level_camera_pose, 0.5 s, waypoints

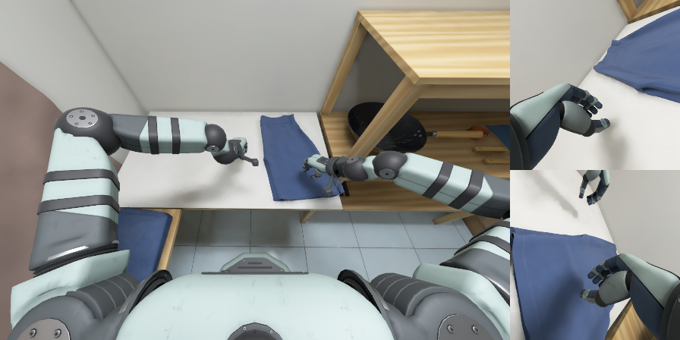R 208 553 340, -1 99 11, -58 -10 81, 21, tips 12 22 105, 18 56 106, 3 56 106, -11 57 102. L -46 540 419, 8 99 13, -13 14 -98, 20, tips 13 -23 105, 18 -56 105, 3 -56 105, -10 -56 102. Base. Head 0 57. Camera 628, 0 84 54, 100 0 0
R552638335499599511442490581021t500500500i500500500m500500500r500500500 L488635355508599513487514402020t500500500i500500500m500500500r500500500 B500500500 E500500

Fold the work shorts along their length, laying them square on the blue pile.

R559640352511599507475496597030t500494500i500505500m500504500r500505500 L503638359508600506497507400029t500505500i500494500m500494500r500496500 E501500
